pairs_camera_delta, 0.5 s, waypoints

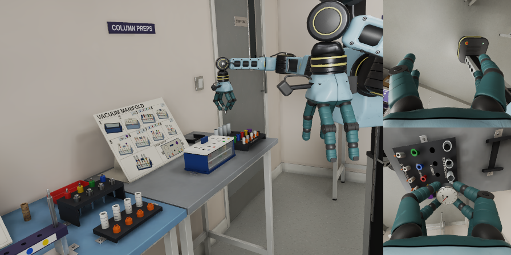R 170 -102 1503, 9 97 24, -73 -10 68, 20, tips 19 -18 129, 19 18 130, -19 19 130, -19 -18 130. L 261 29 567, 10 97 23, 5 -24 97, 112, tips 19 66 131, 19 -66 131, -19 -66 131, -19 66 131. Base. Camera 451, -9 -97 -23

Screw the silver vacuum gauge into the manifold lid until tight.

R: position x=-69 y=+31 z=-139 rotation rx=-0.2 ry=+0.0 rz=-0.2 grip=-15 thumb thumb_x=-1 thumb_y=+10 thumb_z=-4 index index_x=+0 index_y=-16 index_z=-7 middle middle_x=+0 middle_y=-17 middle_z=-7 ring ring_x=+0 ring_y=+18 ring_z=-7 | L: position x=+0 y=+0 z=+0 rotation rx=+0.1 ry=+0.0 rz=+0.0 | base forward=+0 left=+0 turn_left=+0.0
